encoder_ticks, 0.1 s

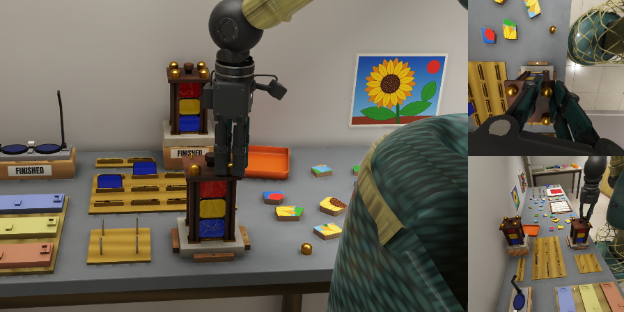R joints 154 -6 49 109 160 51 168, 523 197 975, 0 0 -100, -95 31 0, 24. Torso joints 482. Base. Camera -481 383 1426, 90 -17 -40, -17 -98 3
3800,1980,2604,3286,3869,2631,3964,24,482,0,0,2048

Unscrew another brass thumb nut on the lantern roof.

3800,1980,2605,3285,3869,2632,3964,9,482,0,0,2048
